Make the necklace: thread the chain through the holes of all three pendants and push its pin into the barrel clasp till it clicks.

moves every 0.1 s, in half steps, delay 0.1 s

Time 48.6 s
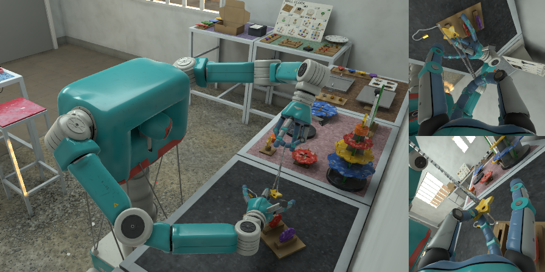C532 R554678453541511591496599490000t500493622i577500622m500507623r424500622e460667407 L558631452467584457579500439000t500504613i576500622m500494613r425500622e558612541

R500494500
R501488498
R502482497
R503480495
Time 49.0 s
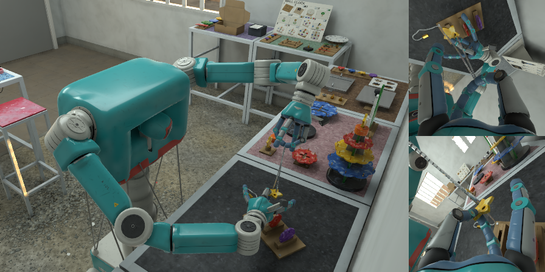C532 R555676453541510591496599490000t500493622i577500622m500507623r424500622e460666406 L558631452467584457579500439000t500504613i576500622m500494613r425500622e558612541

R502484497
R498488499
R497488501
R499490502
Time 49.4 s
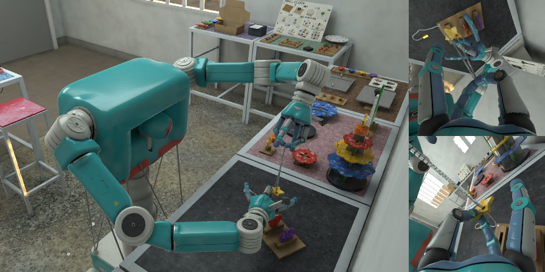C532 R555674452541511590496599490000t500493622i577500622m500507623r424500622e461665406 L558631452467584457579500439000t500504613i576500622m500494613r425500622e558612541

R499490502
R499488502
R499486502
R499484502e501488494
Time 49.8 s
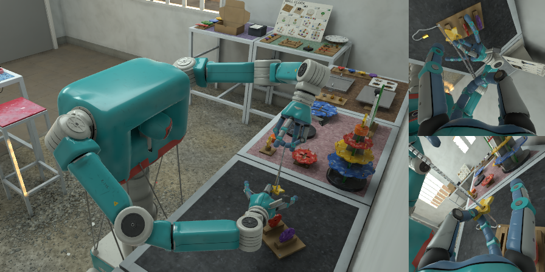C532 R555672452541511591496599490000t500493622i577500622m500507623r424500622e461664405 L558631452467584457579500439000t500504613i576500622m500494613r425500622e558612541

R497486501
R498488499
hold
R499494502
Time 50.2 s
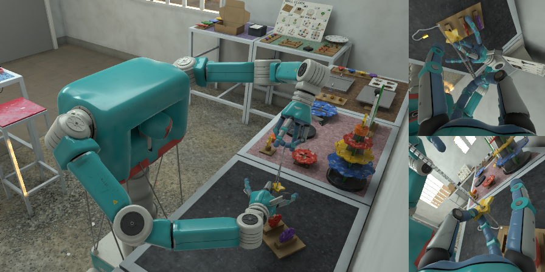C532 R555670452541511591496599490000t500493622i577500622m500507623r424500622e461663404 L558631452467584457579500439000t500504613i576500622m500494613r425500622e558611541

hold
hold
hold
R498492499 L497498501
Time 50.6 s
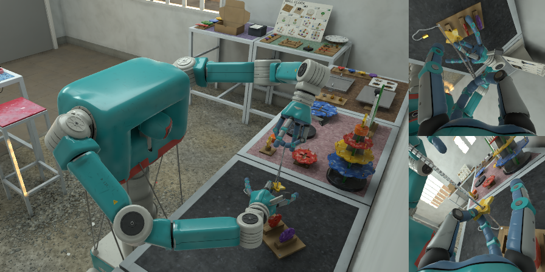C532 R555670452541511590496599490000t500493622i577500622m500507623r424500622e461663404 L558631452467584457579500439000t500504613i576500622m500494613r425500622e558611541

R497484501 L497500501
R499474502 L499504502
R499468502 L499508502
R499462502 L499510502
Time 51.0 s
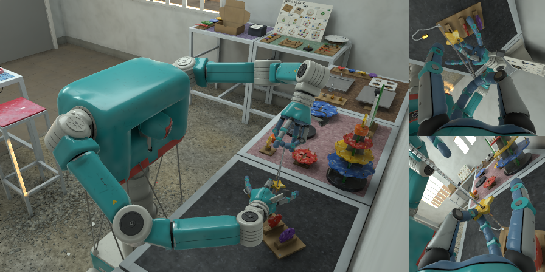C532 R555665452541511590496599490000t500493622i577500622m500507623r424500622e461661403 L558633452467584457579500439000t500504613i576500622m500494613r425500622e558612541

R499458502 L499510502
R500456500 L499510502
R498456499 L499510502
R497456501 L497510501
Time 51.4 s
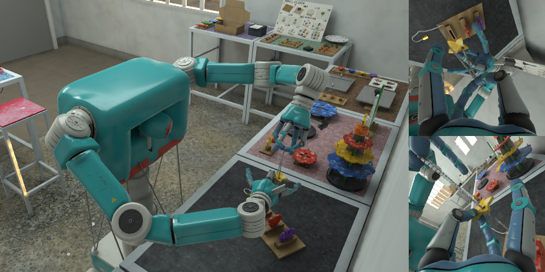C532 R555658452541511591496599490000t500493622i577500622m500507623r424500622e461657401 L558635452467584457579500439000t500504613i576500622m500494613r425500622e559614542

R499458502 L497508501
R499460502 L499506502
R499464502 L499506502
R497472501 Lt500496495i505500497m500507493r494500497
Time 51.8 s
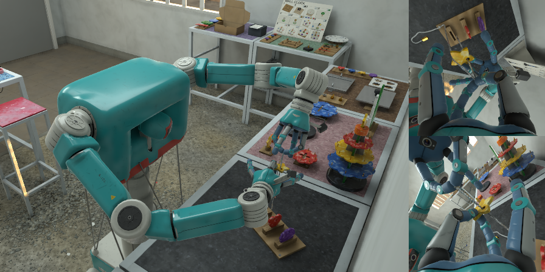C532 R555649452541511590496599490000t500493622i577500622m500507623r424500622e462654400 L558637452467584457579500439000t500504613i576500622m500494613r425500622e559615542

R497480501 L499500502t500503497i512500493m500499496r488500494
L501498506499500502500t500508498i515500491m500493498r484500491
R499494502 L507496511497500505500t500509500i514500491m500492500r487500491
L519496523491500511500t500506501i511500492r491500493
